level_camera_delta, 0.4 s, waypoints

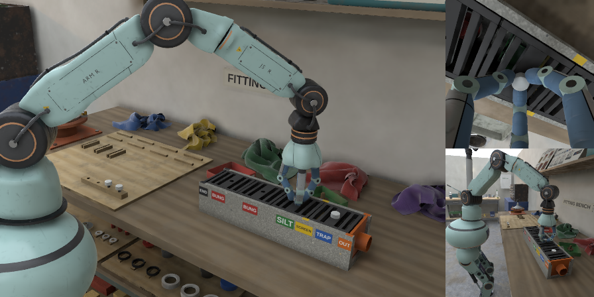R 194 510 956, 0 100 0, 81 0 -59, 14, tips 0 -15 146, 14 8 146, -12 7 146. Base. Camera 616, 1 37 93, 100 -2 0

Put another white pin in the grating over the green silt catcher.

R500509500500499500486t500515493i481489488m520490487 B500500500
